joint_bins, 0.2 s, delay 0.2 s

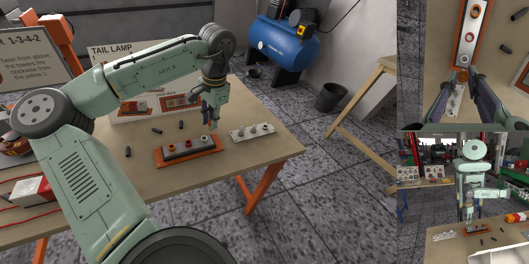R joints -34 103 73 112 -108 -100 -7, 621 -179 922, 1 -1 -100, 97 26 1, 22. Torso joints 586. Base. Camera 233 -22 1315, 66 -19 -73, -28 -96 0

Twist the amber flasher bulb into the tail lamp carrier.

101 125 124 137 126 127 129 44 128 128 128 128
